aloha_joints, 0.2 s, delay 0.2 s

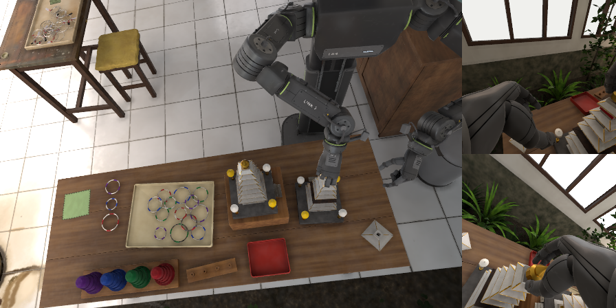R joints 121 26 -129 108 70 -61 101, 553 -104 1125, -1 0 -100, 97 -22 -1, 27, tips 13 20 105, 20 59 105, 5 60 105, -8 34 55, -18 33 50. L joints 74 49 -82 112 50 -44 91, 554 60 1116, 4 -64 -77, -100 -6 0, 29, tips 12 -11 105, 12 -67 106, 6 -37 62, -8 -34 55, -18 -33 50. Torso joints 846. Base. Camera 896 -281 2073, -41 -14 -90, -3 99 -14
[1.293, 0.851, -1.426, 1.952, 0.877, -0.776, 1.597, 0.36, 0.012, -0.011, 0.105, 0.012, -0.067, 0.106, 0.006, -0.037, 0.062, -0.008, -0.034, 0.055, -0.018, -0.033, 0.050, 2.107, 0.446, -2.246, 1.878, 1.218, -1.064, 1.762, 0.33, 0.013, 0.020, 0.105, 0.020, 0.059, 0.105, 0.005, 0.060, 0.105, -0.008, 0.034, 0.055, -0.018, 0.033, 0.050, 0.846, 0.000, 0.000, 0.000]

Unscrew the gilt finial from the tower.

[1.295, 0.849, -1.426, 1.952, 0.880, -0.779, 1.597, 0.36, 0.012, -0.011, 0.105, 0.012, -0.067, 0.106, 0.006, -0.037, 0.061, -0.008, -0.034, 0.055, -0.018, -0.033, 0.049, 2.100, 0.119, -2.325, 1.539, 1.710, -1.440, 2.370, 0.08, 0.013, 0.028, 0.103, 0.020, 0.053, 0.104, 0.005, 0.056, 0.104, -0.008, 0.034, 0.054, -0.018, 0.033, 0.049, 0.845, 0.000, 0.000, 0.000]
